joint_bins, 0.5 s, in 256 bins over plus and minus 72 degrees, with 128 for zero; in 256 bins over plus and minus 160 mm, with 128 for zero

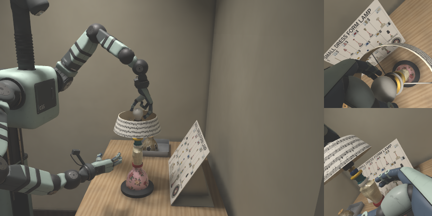R joints 48 52 76 110 -33 -10 -39, 411 -21 952, -10 99 1, 99 10 1, 66, tips 13 0 105, 20 79 105, 5 78 105, -8 34 55. L joints 144 5 30 91 38 -46 12, 500 116 1107, -47 -18 -86, -80 -32 51, 57, tips 12 -5 104, 20 -74 106, 5 -74 105, -8 -34 55. Torso joints 787. Base. Camera 779 -995 1457, -15 95 -27, 99 16 3

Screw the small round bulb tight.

128 128 128 128 128 128 128 211 128 128 128 128 128 128 128 128 128 128 128 128 123 133 144 128 160 125 221 179 128 128 128 128 128 128 128 128 128 128 128 128 128 128 128 128
